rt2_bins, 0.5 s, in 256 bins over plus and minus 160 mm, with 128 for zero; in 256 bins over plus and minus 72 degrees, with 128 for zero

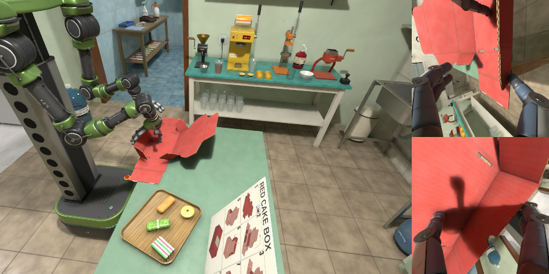R 452 -69 822, -34 -10 -94, -75 -58 33, 126, tips 0 -76 145, 12 73 147, -12 74 147. L 452 118 861, 80 -23 -55, -52 17 -83, 100, tips 0 59 146, 12 -58 146, -12 -59 147. Base. Camera 832 -905 1534, -7 79 -61, 99 12 4

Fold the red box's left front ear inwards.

0 128 128 128 128 128 128 0 128 128 128 128 128 128 128 128 128 154 87 142 124 115 93 52 128 128 128 128 128 128 128 128 128 128 128 128
